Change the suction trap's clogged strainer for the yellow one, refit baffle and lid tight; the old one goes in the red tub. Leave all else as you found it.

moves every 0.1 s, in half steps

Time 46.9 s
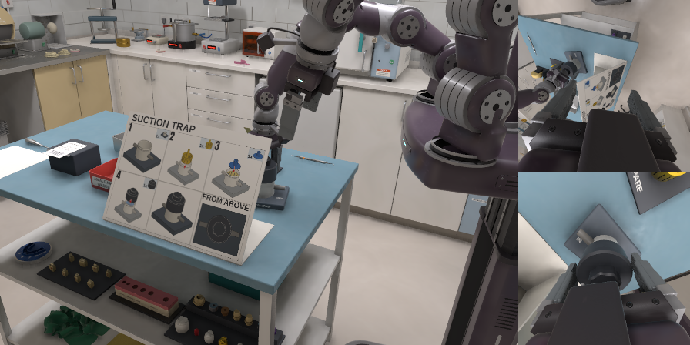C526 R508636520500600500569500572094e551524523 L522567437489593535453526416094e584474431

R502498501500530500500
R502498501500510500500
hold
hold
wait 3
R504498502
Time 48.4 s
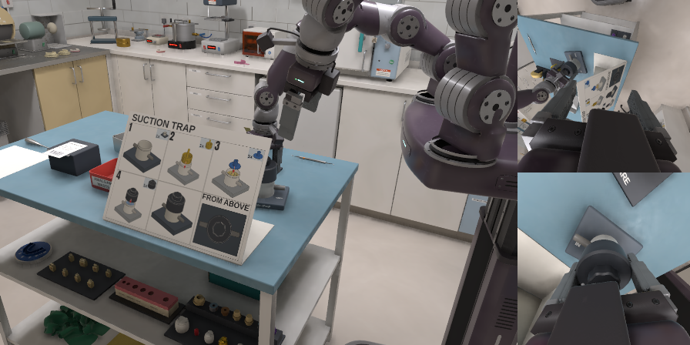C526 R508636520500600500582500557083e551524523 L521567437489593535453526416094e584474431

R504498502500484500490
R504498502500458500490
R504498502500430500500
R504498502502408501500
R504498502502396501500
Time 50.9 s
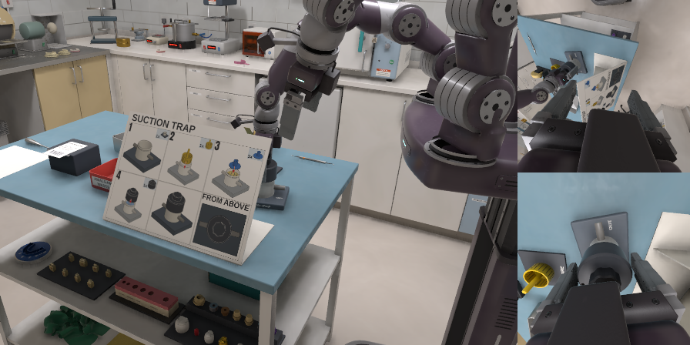C526 R509635521500600500484500401094e552523523 L522566437489593535453526416094e584474431

hold
R500500500500516500500
R500500500500542500500
R502498501499570502500
R504496502499592502500
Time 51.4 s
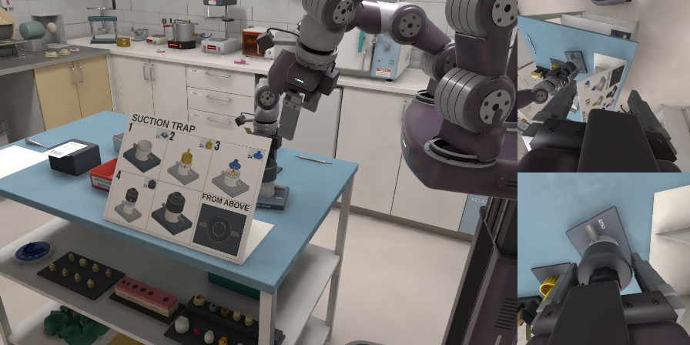C526 R508636520500600500450500414094e552524523 L521567438489593535453526416094e584474431

R504496502500604500500
R502498501498606499500
R502500501498608499500
R502500501500608500500e494498499 Le500500500
R502498501500608500500
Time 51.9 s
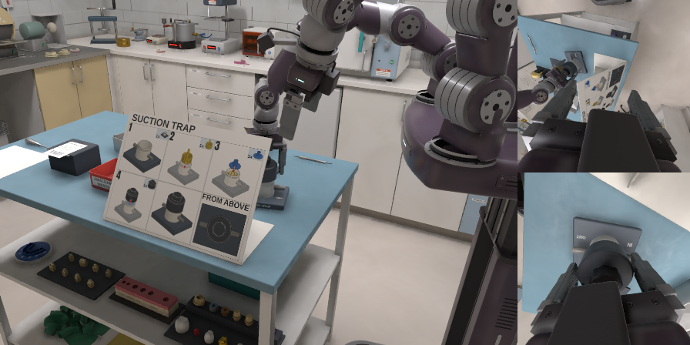C526 R508636521500600500400500493094e552523523 L522567438489593535453526416094e584474431

R503498499500606500500
R503498499499608502500
R502498501499608502500
R504498502500608500500
R502498501498606499500
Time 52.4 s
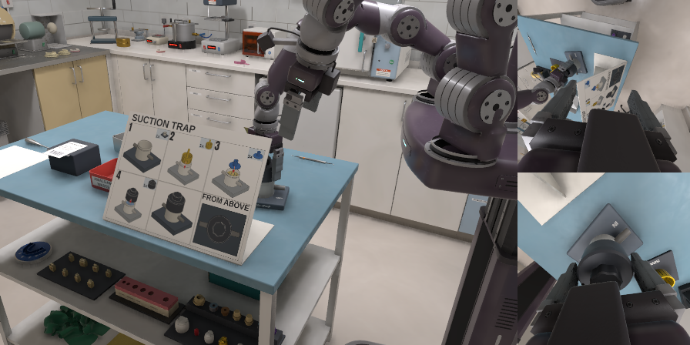C526 R509636520500600500438500579094e551523523 L522567437489593535453526416094e584474431

R502498501498606499500
R502498501500608500500
R502498501500608500500
R503498499499608502500
R504498502499608502500
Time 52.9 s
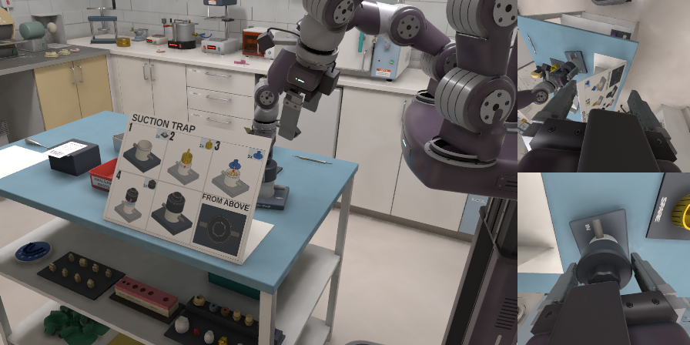C526 R508635520500600500530500595094e552523523 L522567437489593535453526416094e584474431

R504498502499608502500
R502498501498594499500
R503500499498572499500
R502500501500544500500
hold
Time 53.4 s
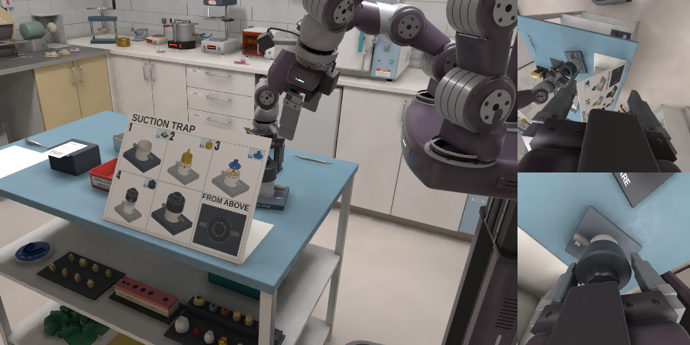C526 R508636520500600500582500557094e552523523 L521567438489593535453526416094e584474431

R502498501500504500500
hold
R504498502500500500460
R504498502499500502460
R504498500500500500460
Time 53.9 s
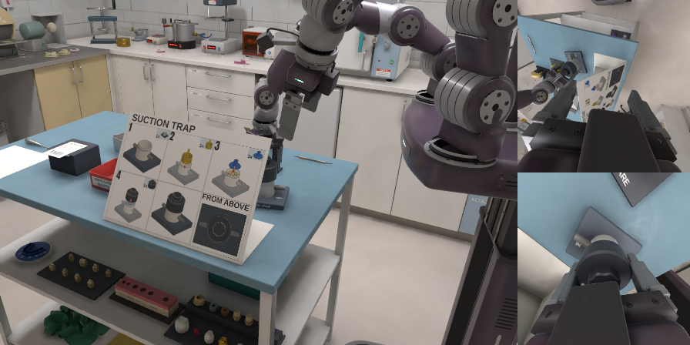C526 R508636520500600500582500557083e552523523 L521567437489593535453526416094e584474431

R504498500500500500490
R504498500500484500490
R504498500500456500490
R506496501500426500500
R506496501500402500500
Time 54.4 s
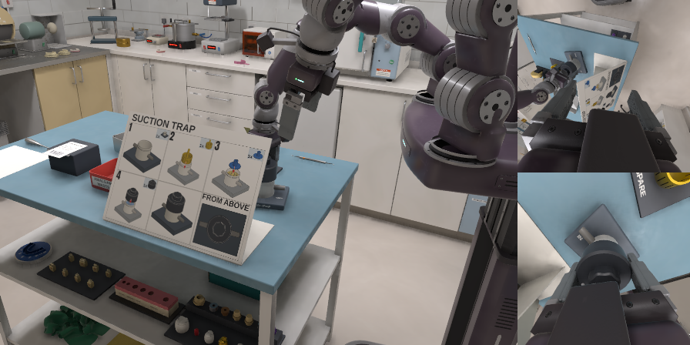C526 R508635520500600500563500578083e552523523 L521567438489593535453526416094e584474431

R504496500500390500500
R504496500500386500500
R504496500500386500500
R504494500502384501500
R504494500502386501500
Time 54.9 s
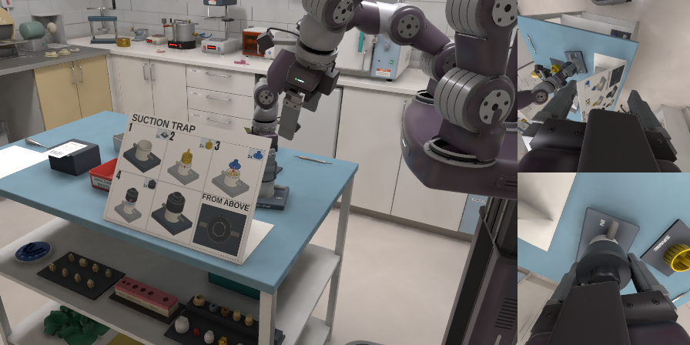C526 R508635521501600500459501591082e552523523 L521567438489593535453526416094e584474431

R504494500502386501500
R504494500502386501500
R505494498502384501500
R505492498502384501500
R505492498502386501500
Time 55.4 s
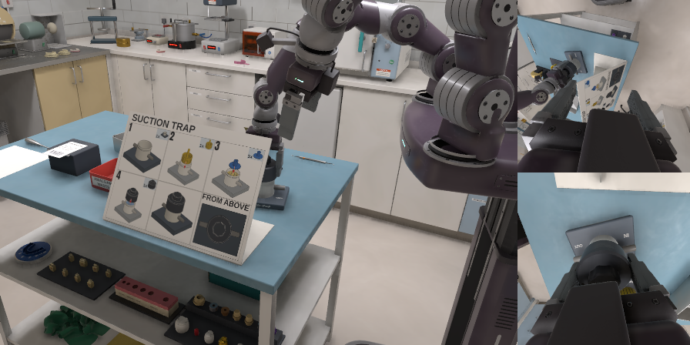C526 R508635521501600500401501512082e552523523 L521567438489593535453526416094e584474431

R505492498502386501500
R505492498502386501500
R507492499501398503500
R507492499499422502500
R505494498501452498500
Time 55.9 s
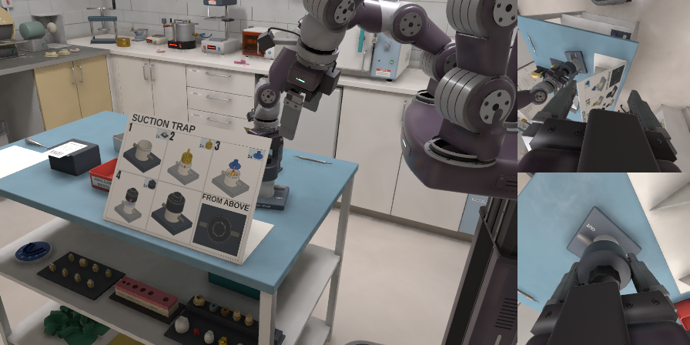C526 R509634521500600500423500437082e553522523 L522566437489593535453526416094e584474431

R500496500500478500500
hold
hold
hold
R504468502
